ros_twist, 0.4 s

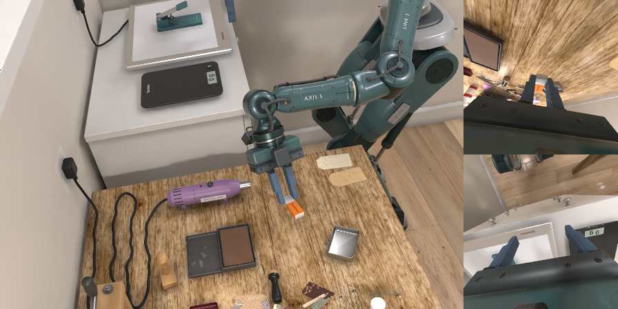R 480 38 987, -1 0 -100, 2 100 0, 94. L 447 626 822, -13 48 -87, -95 -30 -2, 21. Camera 558 1373 1628, -1 -75 -66, -98 12 -12

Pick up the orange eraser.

right_twist: {linear: {x: 0.015, y: 0.031, z: 0.030}, angular: {x: 0.04, y: 0.24, z: -0.47}}
right_gripper: {position: 0.087}
left_twist: {linear: {x: 0.003, y: -0.118, z: 0.144}, angular: {x: 0.01, y: 0.00, z: -1.26}}
left_gripper: {position: 0.000}
